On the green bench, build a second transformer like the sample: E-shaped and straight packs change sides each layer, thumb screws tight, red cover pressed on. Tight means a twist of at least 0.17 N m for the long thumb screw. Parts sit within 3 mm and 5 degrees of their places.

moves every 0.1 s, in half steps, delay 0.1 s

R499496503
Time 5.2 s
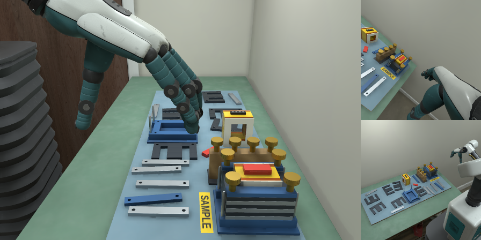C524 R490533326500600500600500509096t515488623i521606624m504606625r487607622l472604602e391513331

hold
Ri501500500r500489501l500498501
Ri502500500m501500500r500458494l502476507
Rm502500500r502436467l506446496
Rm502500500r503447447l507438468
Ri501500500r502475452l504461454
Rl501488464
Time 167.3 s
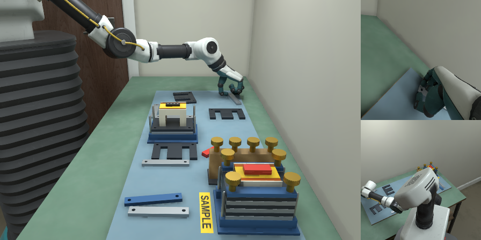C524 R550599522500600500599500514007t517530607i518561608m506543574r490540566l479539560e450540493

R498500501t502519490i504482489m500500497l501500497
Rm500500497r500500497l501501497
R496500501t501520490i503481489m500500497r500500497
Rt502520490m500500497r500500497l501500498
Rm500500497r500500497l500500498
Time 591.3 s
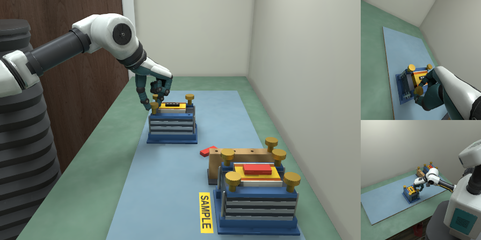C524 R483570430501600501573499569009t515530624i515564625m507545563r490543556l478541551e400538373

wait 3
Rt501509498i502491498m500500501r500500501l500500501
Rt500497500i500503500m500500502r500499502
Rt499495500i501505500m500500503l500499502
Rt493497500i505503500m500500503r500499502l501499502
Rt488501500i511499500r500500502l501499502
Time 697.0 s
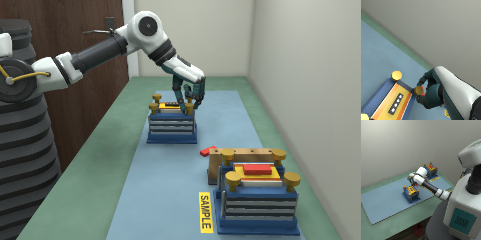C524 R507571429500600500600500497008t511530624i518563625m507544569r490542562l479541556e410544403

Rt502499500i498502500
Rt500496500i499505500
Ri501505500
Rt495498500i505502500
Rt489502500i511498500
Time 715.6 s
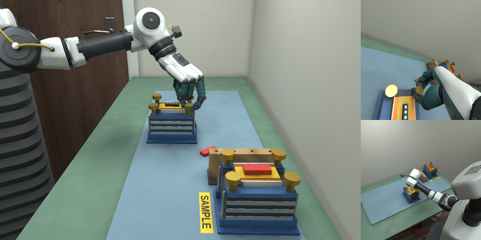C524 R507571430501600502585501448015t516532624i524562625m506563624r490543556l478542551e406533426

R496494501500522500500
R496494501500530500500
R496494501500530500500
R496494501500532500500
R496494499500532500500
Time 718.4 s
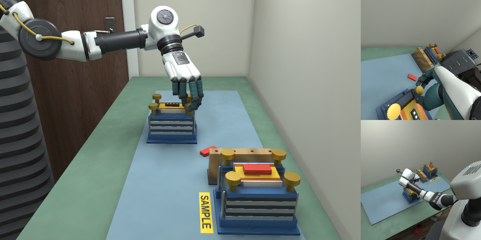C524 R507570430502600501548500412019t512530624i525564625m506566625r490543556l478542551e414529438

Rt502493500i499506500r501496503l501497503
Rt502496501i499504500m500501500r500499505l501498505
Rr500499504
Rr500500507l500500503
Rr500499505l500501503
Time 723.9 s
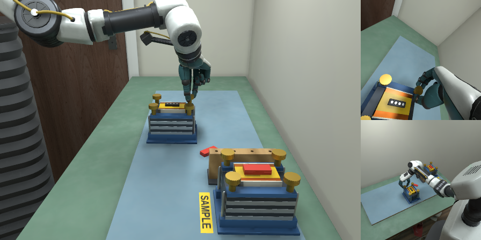C524 R508570448501600500529500596018t514530625i525564626m506564626r490540566l479539559e424516423

Rt503520492i498492496m499493495r500500497l500500498
Rt504532485i497487494m499487492
Ri497485494r500500497l501500497
Rt504531486i497483494m500484493r500500497
Rr500500497l501501498
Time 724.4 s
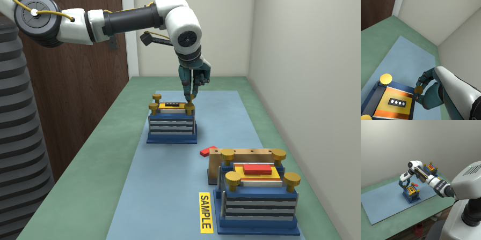C524 R508570448500600500529500596015t515533624i524563625m506563625r490540563l479539556e424516423

Rr500500497l500500498
Rr500500497l500500498
hold
Rr500501497l500501498
hold
R497492503
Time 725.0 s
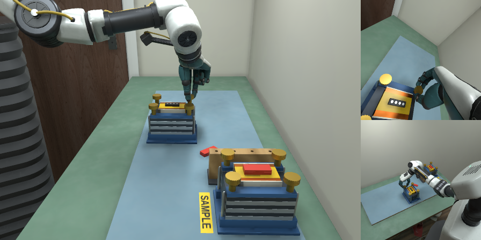C524 R508570448500600500529500596015t515533624i525563625m507563625r491540558l479540553e424516423

Rr499501499l500501498
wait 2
R496494501500528500500r500501499
R496494501500558500500
R496492501500576500500
R496492501499578498500
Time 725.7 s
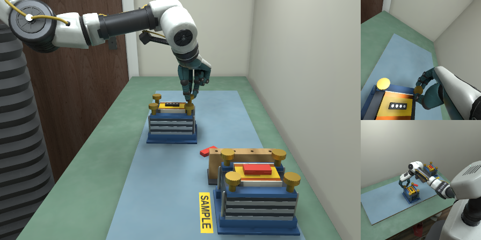C524 R508570448500600499545501589015t515532624i525563625m507563625r490542556l478542551e420520420

R497494503499578498500
R499494503499576498500
R499494503500576500500
R498492501500576500500
R498494501500578500500
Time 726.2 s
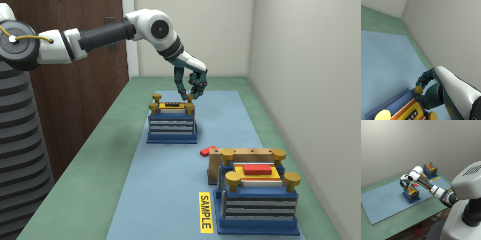C524 R507570448500600500590500544015t514532624i525562625m507563625r490542556l478542551e408530421

R500494500499574498500
R500492500497558499500
R500492500498540501500t507532486r500501499
R500492500498530501500
R499492498500526500500
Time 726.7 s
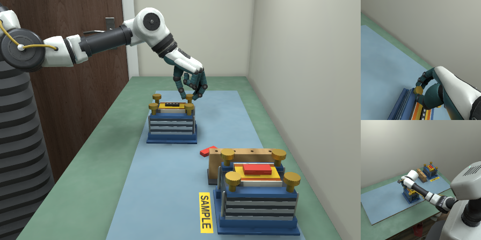C524 R507570449500600500600500492015t513532624i525562625m507563625r490542556l478542551e406534431

R499492498499526498500
R499492498498526501500
R499492498498526501500
R500492500498526501500
R499492498499526498500
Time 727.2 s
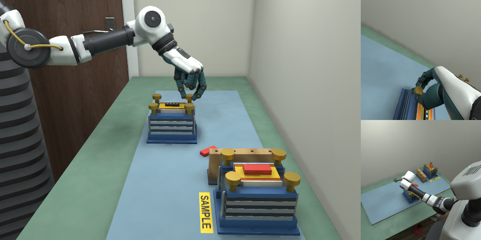C524 R507570449499600500595500470015t514532624i525562625m507563625r490543556l478542551e406534437

R499492498500526500500
R499492498500526500500
R499492498498526501500t508533485
R498496501500500500500
hold
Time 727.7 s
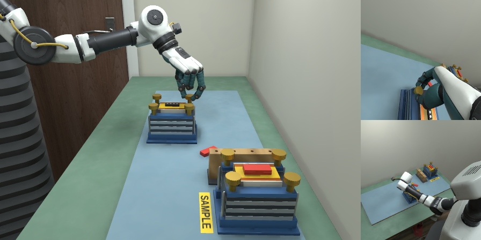C524 R507570449500600500587500450015t513532624i525562625m507563625r490543556l478542551e408533442

hold
hold
hold
R498496501500502500500
R498496501500514500500
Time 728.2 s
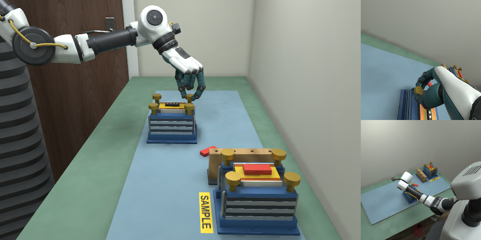C524 R507570449500600500589500454015t514532624i525562625m507563625r490543556l478542551e408534441

R498496501500526500500
R498496501500532500500
R498496501500534500500
R498496501498536501500t510533485m498484493
R498496501498536501500
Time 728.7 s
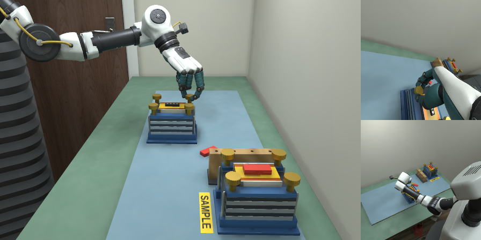C524 R507570449500600501576500435015t513532624i525562625m507563625r490543556l478542551e409532445

R497496499500536500500
R497496499500536500500
R497494499500536500500
R497494499498534501500
R497496499500522500500
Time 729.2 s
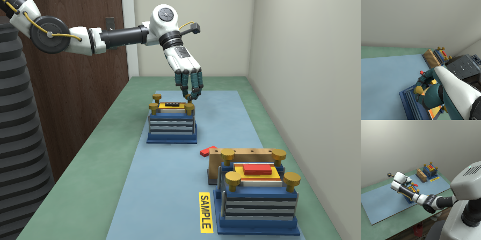C524 R507570449501600501554500416015t513532624i525562625m505562625r490543556l478542551e414528451

hold
hold
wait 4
Rt512533485i496484494m500486494
hold
hold
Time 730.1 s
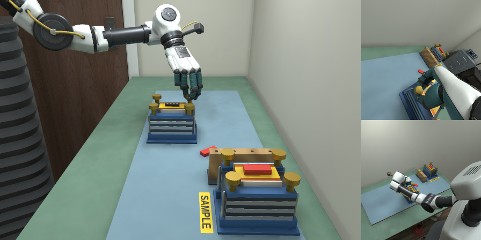C524 R507570449501600501548500412014t513532624i525562625m505562625r490543556l478542551e416526453

Rt506518494i498491497m500493497
Rt499500500i500499500m500499500
Rt500498500i500502500m500502500
Rt500496500i500504500m500504500
Rt502493500i500508500m500508500r500499502l500499501
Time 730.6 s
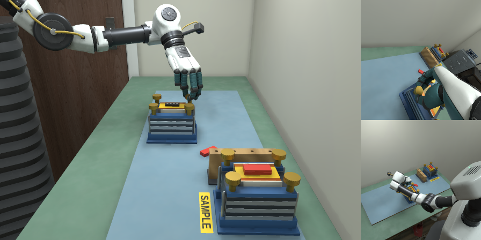C524 R508570449501600501548500412018t512529624i525563625m505563625r490543556l478542551e416526453

Rt503494500i499507500m501506500r500498506l500498505
R496496501t502496500i499503500m501503500r500499504l500499504
Rt501500500m501500500r500497504l501498504
Rr500499505l501499504
Rl501499504
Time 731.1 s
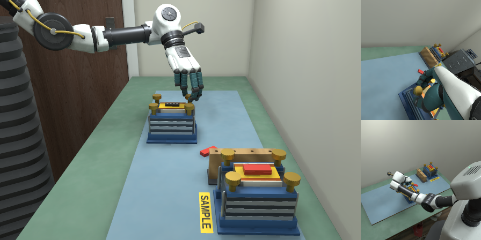C524 R507570448501600500548500412031t514523624i524569625m506570625r490541560l478540555e416526453

hold
Rr500500502
Rr500500501l500500501
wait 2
R496498501
hold
R497498499
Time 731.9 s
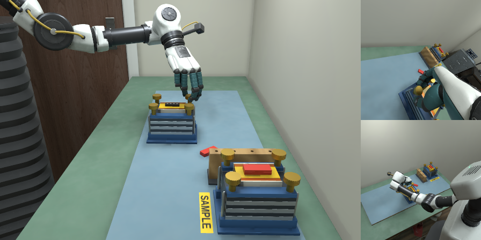C524 R507570449500600501548500412030t515524624i524569625m506569625r490540566l479539560e416526453

hold
hold
hold
R496496501500458500500
R496496501500414500500
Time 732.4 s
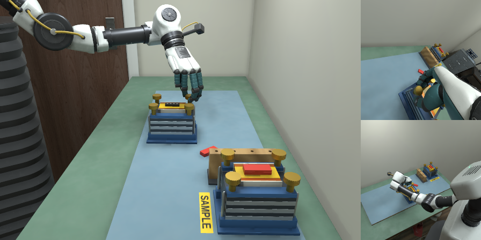C524 R508570448500600501549500413030t515524624i524569625m506569625r490540566l479539560e416526453

R496498499500388500500
R497494499500386500500
R498494501500384500500
R498494501501384497500
R499494503501388497500
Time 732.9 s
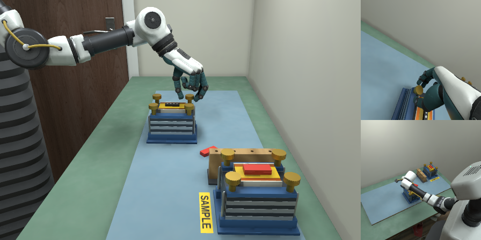C524 R507571448499600500599501487030t515524624i524569625m506569625r490540566l479539560e406534435

R498494501502392499500
R499494503502396499500
R498494501502400499500
R498494501502402499500
R498494501502404499500
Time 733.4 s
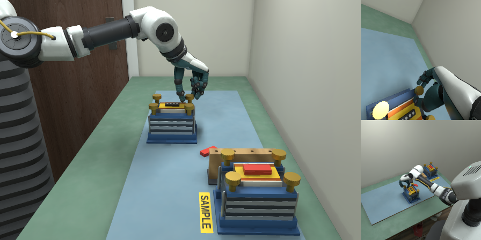C524 R507571448499600499572501569030t515524624i524569625m506569625r490540566l479539560e411527419

R499494503503410501500
R499492503503440501500
R497492503
hold
Rt500506500i500495500m500494500
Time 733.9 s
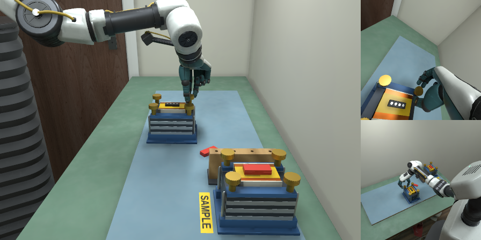C524 R508571449499600500529500596030t515524624i524569625m506569625r490540566l479539560e424516424

Rt500512500i500489500m500488500
Rt500505500i500496500m500497500
Rt501509497i499497499m500497498r500500499l500501499
Rt503522491i498492496m500491494r500500497l501500498
Rt503525490i498490496m500489495l501500497
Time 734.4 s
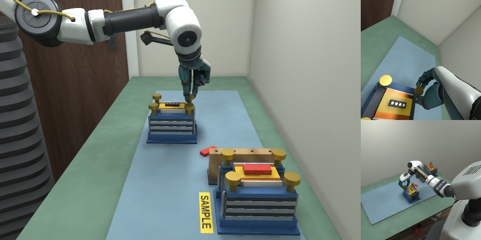C524 R507570448499600500530501595018t515530624i524563625m506564625r490540565l479539559e424516424

Rr500500497l501500497
Ri498489497m499488496r500500497
Rr500500497l500500498
Rt502523491r500500497l500500498
Rt503527489i498488496m500487495r500500497l500500498
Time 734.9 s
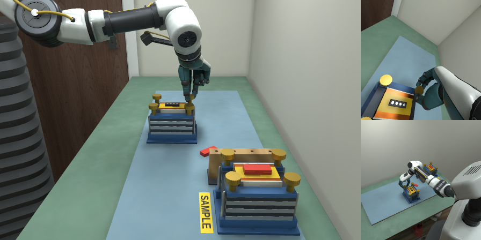C524 R507571448499600500530500595016t515532624i524562625m505563625r490540561l479539555e424516424

Rt504531487i498486495m500486494l500501498
R498496501499506498500t504534484i498484494m500484492r500501498l500501498
R498496501499518498500t504536484i497483494m500482492
R496494501500530500500l500501498
R496494501500534500500t505536483r499501499
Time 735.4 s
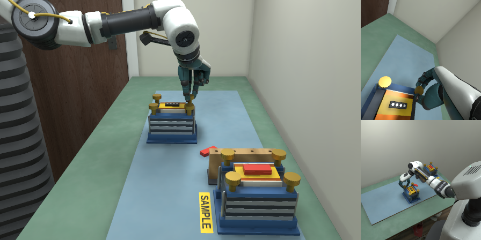C524 R507571448500600500537500593015t514532624i524561625m507563625r491541558l479540552e423518423

R498496501500536500500t506533485i497486494m498483492l500501499
R498496501499536498500t506528489i498489496m498485494r499501499l500501499
R500496500499536498500t508531487i498487495m498484492r500501499
R502496499499534498500t510534484i498486494m499482491
R502496499500530500500t511536483m499480490r500502499
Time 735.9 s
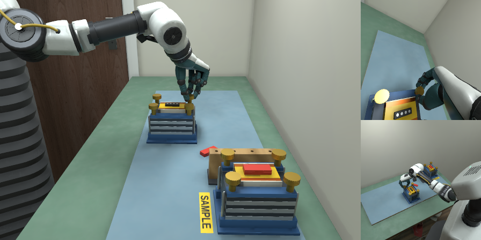C524 R507571449500600500562500578015t510532624i524560625m506564625r490542556l478542551e416524419

R502496499500522500500t512536483m500481491
R500494500500516500500
R500494500499514498500i496485494
R498494501497512499500
R498494501497512499500
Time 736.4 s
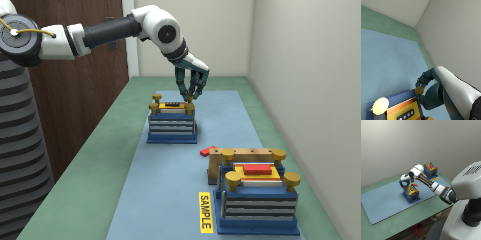C524 R507571448500600501574500567014t510533623i525560624m506563625r490543556l478542550e412526418

R500494500500512500500t514535483
R500494500500512500500
R500494500500512500500
R500494500500514500500
R500494500500514500500t515536483m499480491
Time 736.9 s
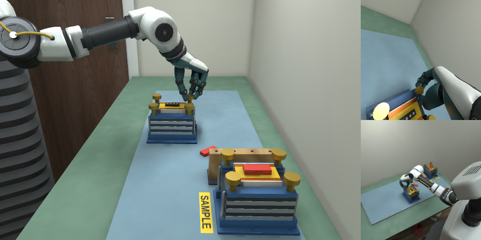C524 R507571448499600500580500560014t510533623i525560624m507564625r490543556l478542550e411528419

R498496501500498500500
hold
Rt516536482m497480490
hold
hold
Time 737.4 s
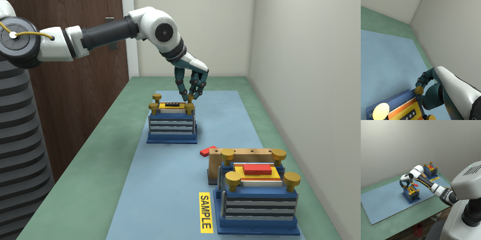C524 R507571448499600501579500561014t512532624i525560625m505563625r490543556l478542550e411528418

R498496501500514500500i496483493m501483492
R499496503500526500500
R499496503499534498500
R496496501500496500500
hold
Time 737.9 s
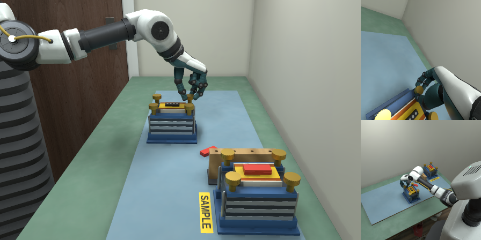C524 R507571448500600501586500551013t513533624i526561625m504562625r490543556l478542550e409529419

R498496501i494481492
hold
hold
Rt510529488i497484494m501487494
Rt504512497i499493498m501495498
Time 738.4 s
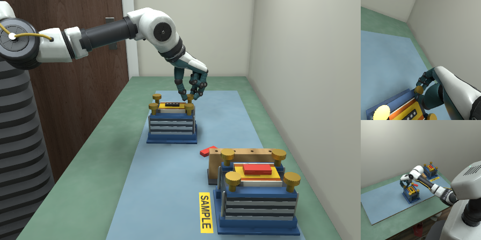C524 R507571448499600501582500557014t515533624i524562625m503561625r490543556l478542550e410528419

Rt500499500i501501500m500501500
Rt500497500i500503500m500503500
Rt501496500i500505500m500505500
Rt501492500i499507500m501508500r500499502l500499501
Ri499506500m502508500r500498506l501498505
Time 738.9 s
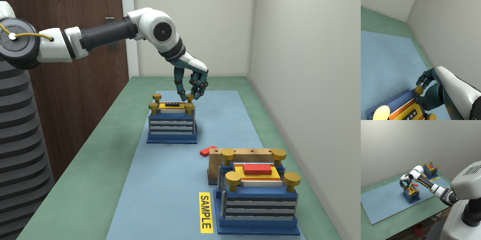C524 R507570448499600501583500556022t514529624i525566625m503565625r490543556l478542550e410528419

Rt500496500i499502500m502503500r500498504l500498504
Rr500498507l501499506
Rt500501500m501498500
Rr500499505l501500504
Rr500500502l500500502
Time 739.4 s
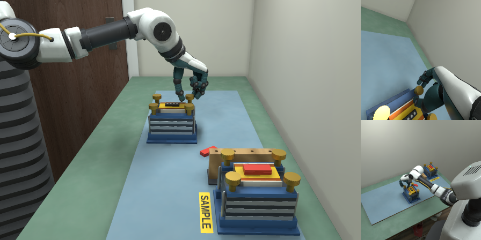C524 R507571448499600501583500556031t515524624i524570625m506570625r490540564l479540557e410528419

hold
Rr500500501l500500501
R496488501t500499500i500501500m500502500
R496468501500498500500
R488454502500488500500
R471452502499472498500
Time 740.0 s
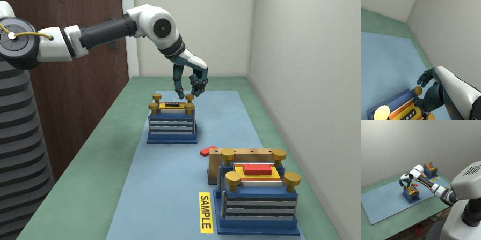C524 R507567448499600501582500557032t515523624i524570625m506571625r490540566l478539559e410528418

R448466502499456498500
R426480501500444500500
R416492503500436500500
R414498504500436500500
R429506504500444500500
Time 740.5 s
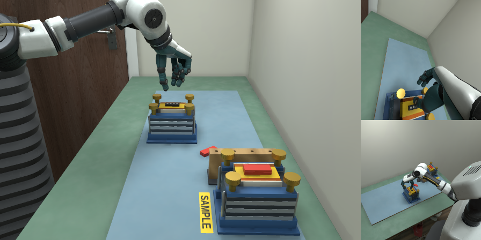C524 R492562449500600500552500585032t515523624i524571625m506571625r490540566l479539559e407525405

R453520504501460502500
R475524503503476501500
R488516502
R496502501500496500500
hold
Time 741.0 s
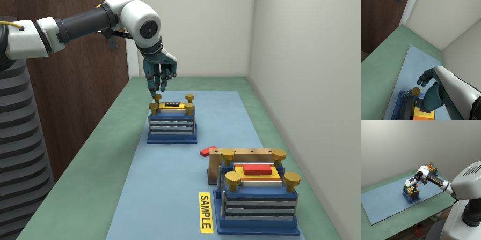C524 R484566449500600501529499596032t515523624i524571625m506571625r490540566l479539559e404523400

hold
hold
R496502501
R496510501
R496518501
R499518503
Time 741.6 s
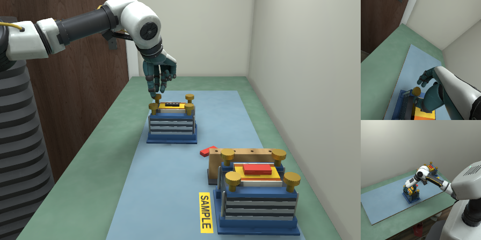C524 R484568449500600500529500596032t515523624i524571625m506571625r490540566l479539559e404524400

R499512503
hold
hold
Rt500505500i500494500m500495500
Rt500511500i500488500m500489500
Rt500511500i500488500m500489500
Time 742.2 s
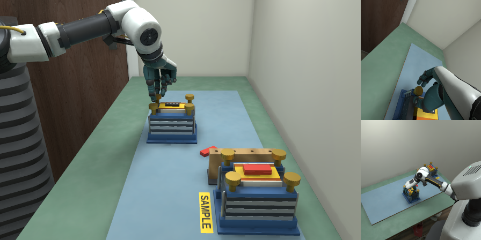C524 R484570449500600500529500596031t515524624i524570625m506571625r490540566l479539559e404525402

Rt500509500i500495500m500493500
Rt501505499i499497499m500498499
Rt502518493i498491496m500493496r500500497l500500498
Rt504529487i497484494m500487493
Rt504532485i497483493m499485492r500500497l501500497
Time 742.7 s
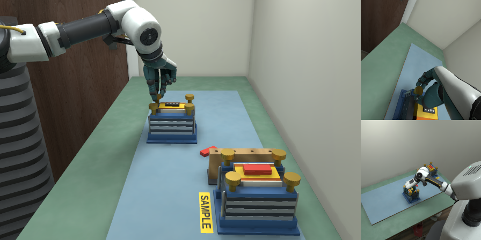C524 R484570449500600500529500596017t515531624i524563626m506564625r490540565l478539559e404525402

Rt504532486i497482493m499484493r500500497
Rr500500497l501501498
Ri497482493r500500497l501501498
Rt503524491i497485495m500488495r500500497l500500498
Rt503522492i498487496m500489496l500500498
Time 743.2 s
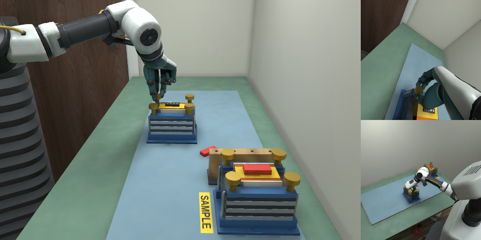C524 R484570449500600500529500596016t515532624i524562625m506563625r490540561l479540555e403525402

Rr500501497l500500498
Rl500501498
R498496501500506500500
R498496501500530500500
R498496501500556500500m500489495r500501499l500501499
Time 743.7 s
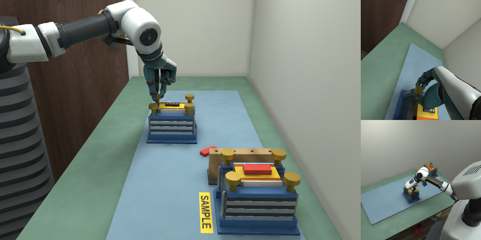C524 R484570449500600500532500595016t515531624i525562626m506563625r490541557l479541552e403525402

R496496501500572500500
R496498501500576500500
R498498501500576500500t503524491i497486495m499488495r499501499l500500499
R499496503498576501500t504527489i496484494m499486494
R499496503498578501500t504526490i496485494m499487494r499501499
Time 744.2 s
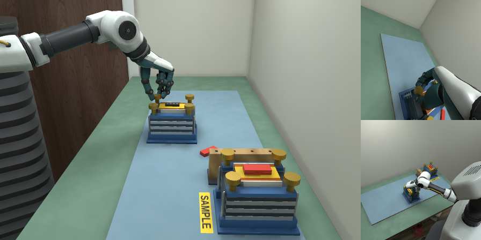C524 R484570449500600501580500560016t514531624i525562626m506563625r490542556l478542551e394531401

R498496501497578499500t504522492i497487495m500489495
R498496501497578499500
R500496500497578499500r500501500
R500496500500576500500
R498496501500576500500t504524491i497486495m500488495
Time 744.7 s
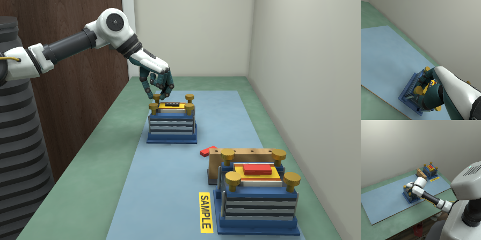C524 R484570449500600500600500498016t514531624i525562625m506563625r490543556l478542551e387541418

R498496501498576501500t505528489i496485494m499487494
R500496500498578501500t506531487i496483494m499485493
R499496498498578501500t506532486i496482493m499484493
R497496499497578499500t507532486
R497496499498576501500
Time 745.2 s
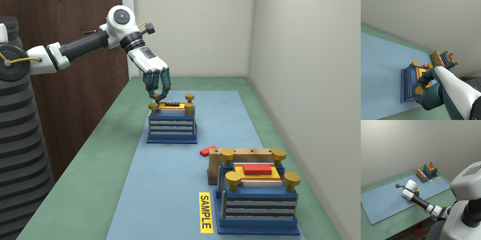C524 R484570450500600501578501438015t513531624i525561625m506562625r490543556l478542551e390543438

R497496499498572501500
R497496497498548501500
Rt511532486
R496496499500498500500
Rt513533486
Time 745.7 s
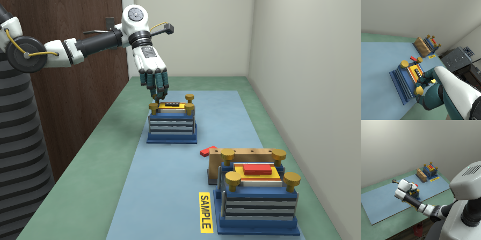C524 R484570450500600500548500412014t510531624i525559625m507563625r490543556l478542551e396539448

hold
hold
Rt514533485m499484492
Rt512528489i496486495m499486494
Rt505512497i498494498m499494498
Rt499499500i500501500m500501500
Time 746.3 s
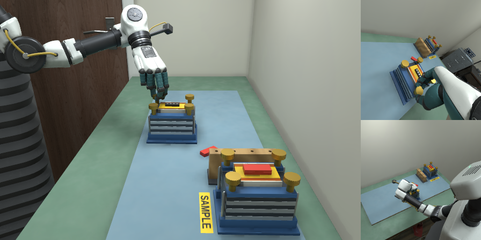C524 R484570450500600500549500413015t511531624i526560625m507563625r490543556l478542551e396540448

Rt499497500i500503500m500503500
Rt500496500i500504500m500505500
Rt502493500i500508500m500508500r500498503l500499503
Rt504495500i499508500m500504500r500499503
R499496503t504497500i498505500r500498507l501498506
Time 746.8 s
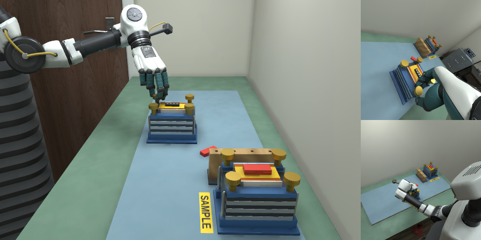C524 R484570449500600500550500413025t511526624i526565625m507568625r490543556l478541551e396540448

Rt502500500i498501500r500500504l501499504
Rt501501500l500500503
Rr500500502l500500502
Rr500500502
hold
Rr500500502l501500501
R498498501500484500500l501500501
